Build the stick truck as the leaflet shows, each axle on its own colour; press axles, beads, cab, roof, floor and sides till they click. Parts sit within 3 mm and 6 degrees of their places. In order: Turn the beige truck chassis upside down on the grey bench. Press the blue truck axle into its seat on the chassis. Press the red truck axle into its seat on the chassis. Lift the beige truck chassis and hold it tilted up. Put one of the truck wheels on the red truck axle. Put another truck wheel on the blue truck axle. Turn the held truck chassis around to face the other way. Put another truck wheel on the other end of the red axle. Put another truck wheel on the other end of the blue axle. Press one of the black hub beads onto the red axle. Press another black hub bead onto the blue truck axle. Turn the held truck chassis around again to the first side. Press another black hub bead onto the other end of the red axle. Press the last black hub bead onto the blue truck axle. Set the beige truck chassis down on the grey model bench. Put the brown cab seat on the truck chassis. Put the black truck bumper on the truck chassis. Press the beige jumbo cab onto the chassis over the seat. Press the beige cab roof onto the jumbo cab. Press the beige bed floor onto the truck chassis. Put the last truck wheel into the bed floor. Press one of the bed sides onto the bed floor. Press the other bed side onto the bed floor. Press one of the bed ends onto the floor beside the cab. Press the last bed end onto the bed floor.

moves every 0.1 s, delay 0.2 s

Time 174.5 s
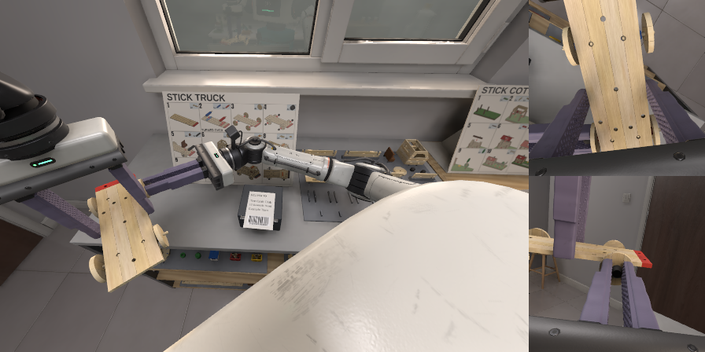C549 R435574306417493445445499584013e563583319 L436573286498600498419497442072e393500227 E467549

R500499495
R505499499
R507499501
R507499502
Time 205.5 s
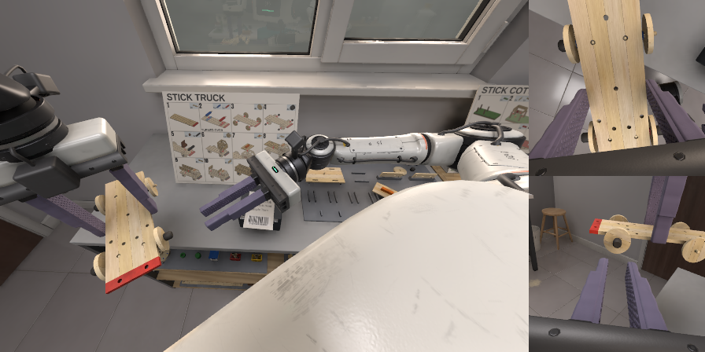C549 R473576289416520449449504586023e604553314 L437573287501600501585499553072e388517231 E467549

R555513525491506479500
R557514526491507478500
R558514526491508478500
R559514525491510478503
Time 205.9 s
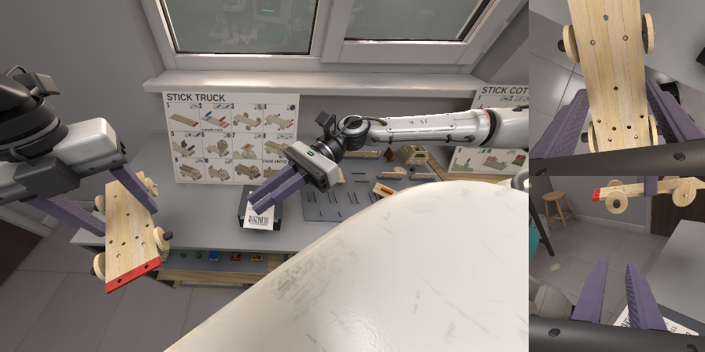C549 R496581300420537452459526588023e616534304 L437573287501600501585499553072e388517231 E467549

R559514526492511478500e507472478
R559514526493511479500
R560514526493512479500
R560515526493513479500
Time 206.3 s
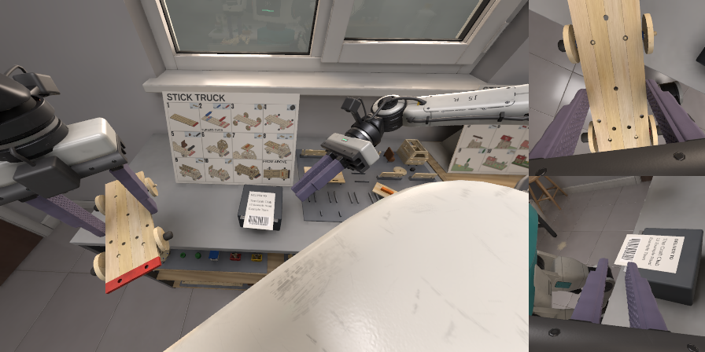C549 R521586312429556457485547587026e620519294 L437573287501600501585499553072e388517231 E467549

R560514527494514479500
R560514527495515480500
R560514527496515480500
R561514527497516480500
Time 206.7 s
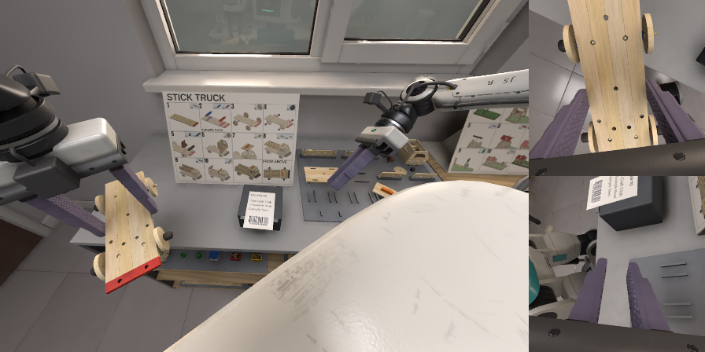C549 R547592323441572464517555582026e620510289 L437573287501600501585499553072e388517231 E467549

R561513527498517481500
R561512527499518482500
R560513527499518482500
R560513528500519482500
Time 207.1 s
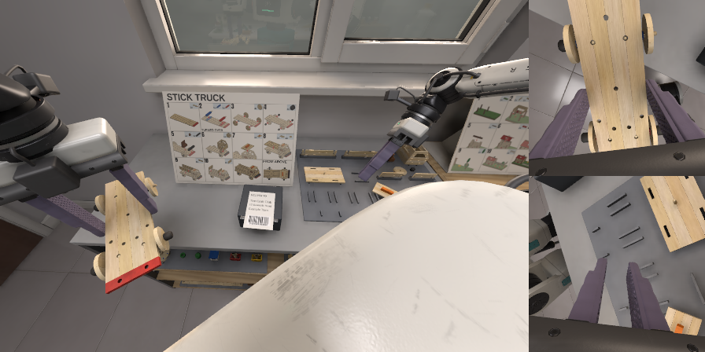C549 R573598335455585473551549571026e618505289 L437573287501600501585499553072e388517231 E467549

R560512528501519483500
R561512527502519484500
R561512527503520484500
R561512527504520484500
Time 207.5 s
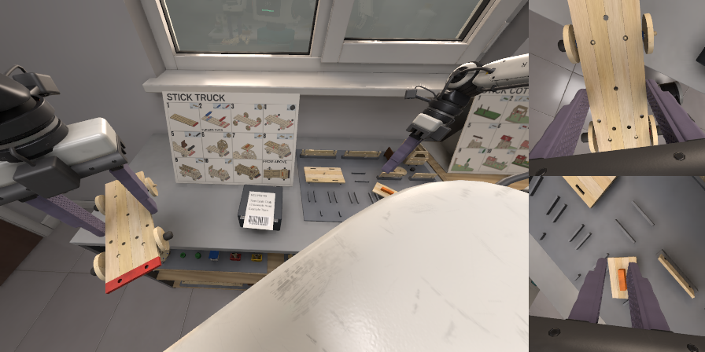C549 R600603347472594483579533552026e616504292 L437573287501600501585499553072e388517231 E467549

R559511527505519485500
R553511524506517488500
R542511519505515490500
R529512513504510493500
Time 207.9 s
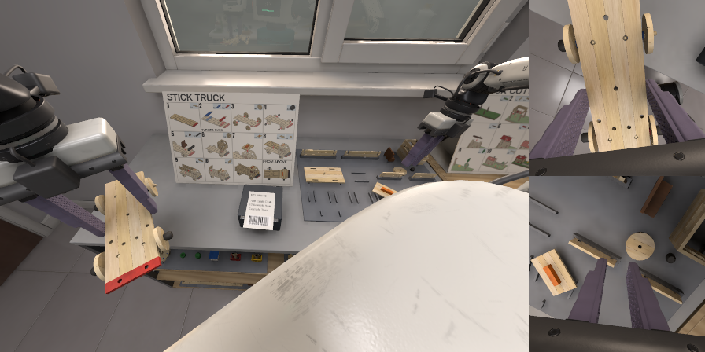C549 R626607359490599493596511527026e615509298 L437573287501600501585499553072e388517231 E467549

R517516508502505495500
R508516504501503497500
R503512502501501499500
R500507500
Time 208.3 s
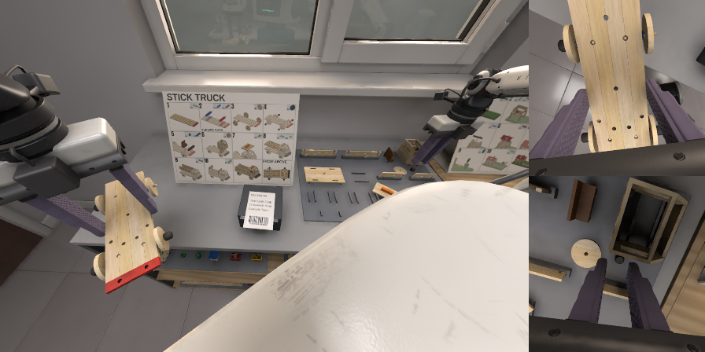C549 R639612365500600499599501512026e615516301 L437573287501600501585499553072e388517231 E467549

hold
hold
hold
R500502500
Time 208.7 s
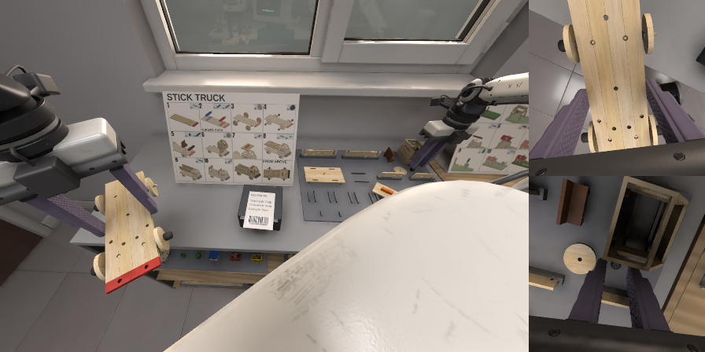C549 R640616366500600500599500511026e615518302 L437573287501600501585499553072e388517231 E467549

R500506500
R500510500
R499512500
R499510500
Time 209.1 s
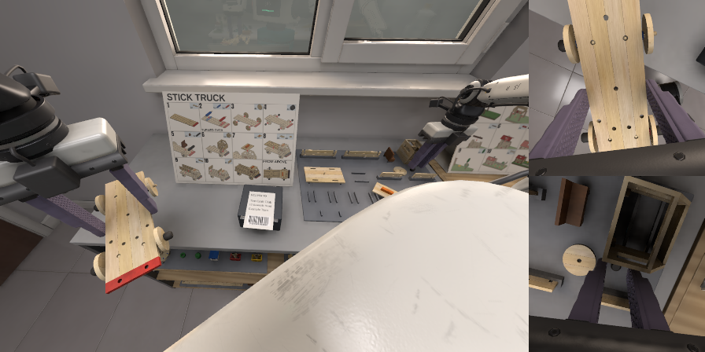C549 R640618366500600500599500511026e615518302 L437573287501600501585499553072e388517231 E467549

R500507500
hold
R500501500
R500500500500501500474
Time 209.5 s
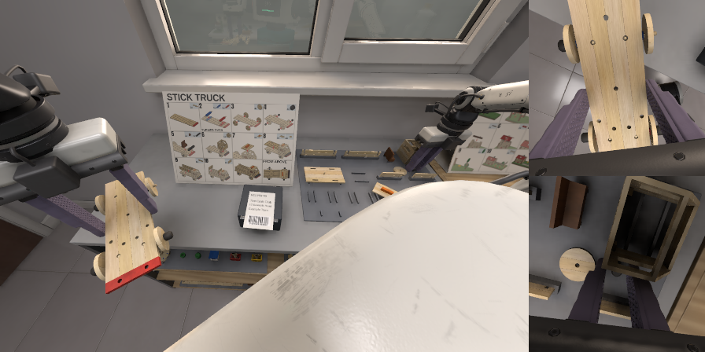C549 R639622366500600500599500511026e616521302 L437573287501600501585499553072e388517231 E467549

hold
hold
hold
hold
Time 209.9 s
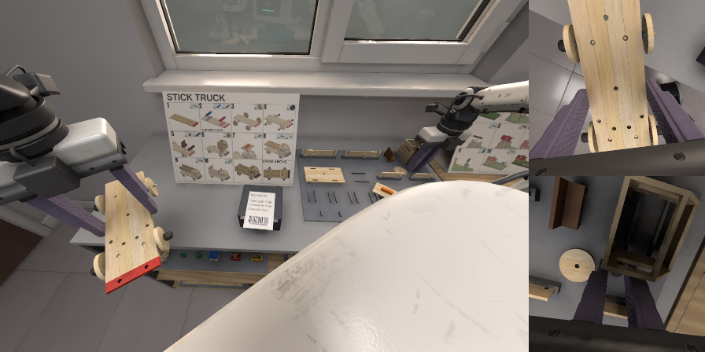C549 R639622366500600500600500510013e616521303 L437573287501600501585499553072e388517231 E467549

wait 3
R500494500
R499487500
R496480499500498501500
R490478497499496503500
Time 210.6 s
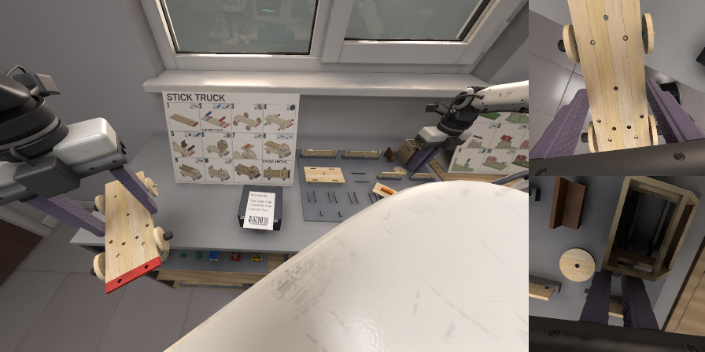C549 R639621366500600500600500510013e615520302 L437573287501600500585499553072e388517231 E467549

R478482494497493505500
R465489490496490507500
R452491487495486510500
R443490485495483513500
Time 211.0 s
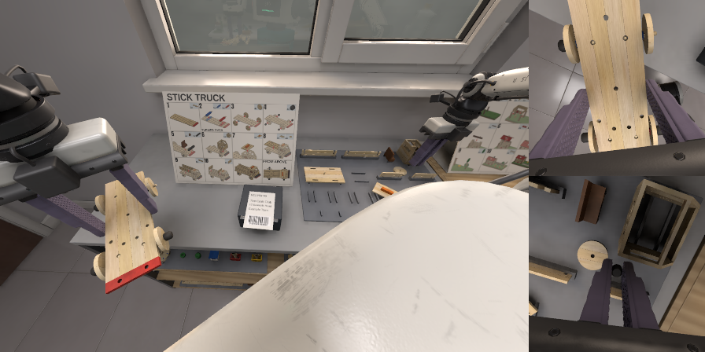C549 R634612364497600498599504516013e615514301 L437573287501600500585499553072e388517231 E467549

R439490483495482515500
R437489482496482516500
R437488483496482516500
R437488483497482516500
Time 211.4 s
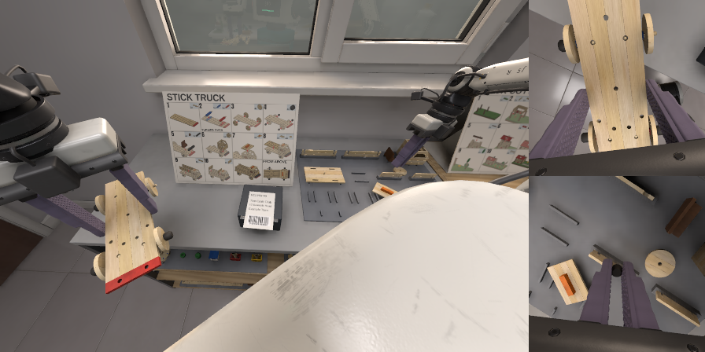C549 R611608358481598489590522538013e615510298 L437573287501600500585499553072e388517231 E467549

R437489483498483517500
R437488483499483518500
R437488483500484518500
R438488484501485518500
